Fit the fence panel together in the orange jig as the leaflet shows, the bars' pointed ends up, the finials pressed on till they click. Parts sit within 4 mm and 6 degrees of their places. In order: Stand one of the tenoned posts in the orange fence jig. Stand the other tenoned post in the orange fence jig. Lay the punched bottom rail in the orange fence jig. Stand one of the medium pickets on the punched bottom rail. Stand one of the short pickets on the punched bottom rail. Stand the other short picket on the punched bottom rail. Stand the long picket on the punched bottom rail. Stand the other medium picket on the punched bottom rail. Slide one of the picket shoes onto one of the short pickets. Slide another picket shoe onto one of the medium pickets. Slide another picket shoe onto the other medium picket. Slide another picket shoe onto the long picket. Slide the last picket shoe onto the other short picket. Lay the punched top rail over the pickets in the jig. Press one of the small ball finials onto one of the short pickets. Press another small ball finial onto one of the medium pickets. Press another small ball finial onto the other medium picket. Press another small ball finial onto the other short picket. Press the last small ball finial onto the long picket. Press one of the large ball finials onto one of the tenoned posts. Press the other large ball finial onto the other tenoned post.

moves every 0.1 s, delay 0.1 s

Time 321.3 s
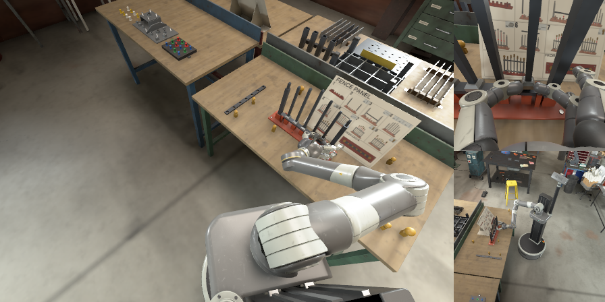C558 R621719402574527562565498424019t500476658i530592677m500518661r470592677e620640300 E490558

Rt500494500i500508497m500508500r500507497
Rt500497500i500517491m500506499r500517491
Rt500499500i500517491r500522487
Ri500516490m500501499r500522486
R498498498t500498500i500515490m500503500r500516489
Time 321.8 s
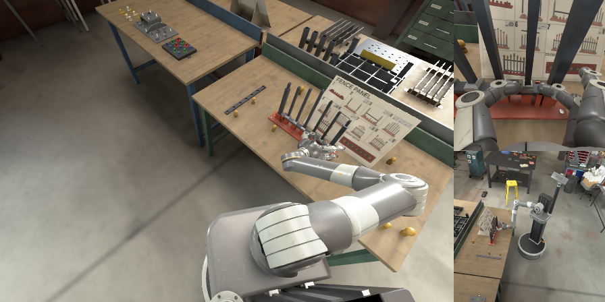C558 R621719402574527562565498424031t500471658i530605671m500526661r470606671e620640300 E490558

R493492494i500513491m500502500r500511492
R489483490i500510492
R489470490t500499500i500506495r500503497
R490458491
R493447494i500504496r500503497
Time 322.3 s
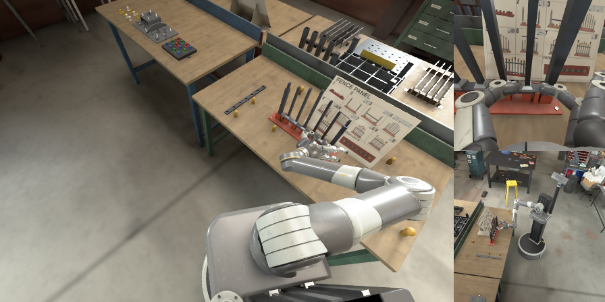C558 R617712399574527562565498424035t500470658i530622660m500528661r470622659e622637296 E490558

R497440497i500503497r500504496
R499437499
R499436500i500504497
R499436500
R499436499i500502498r500503497
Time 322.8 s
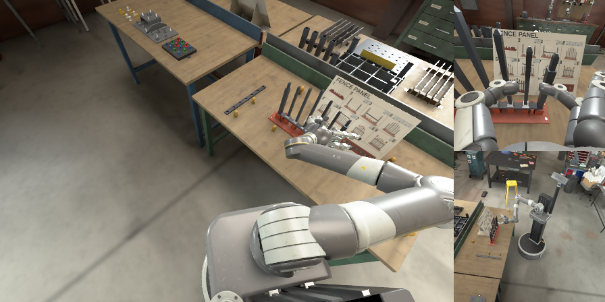C558 R615680397573528562565498424035t500469658i530623659m500528661r470622660e626620288 E490558

R499437499e501467486
R499440500
R499448500r500505496
R498460499
R498477499501500499500r500504497
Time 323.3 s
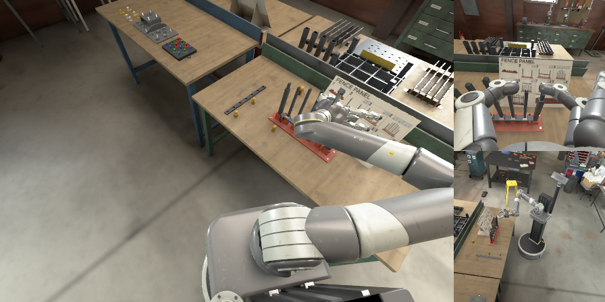C558 R614647396573528562565498424035t500469658i530625657m500528661r470622660e626602282 E490558

R499492499r500501499
R500498500
hold
hold
hold
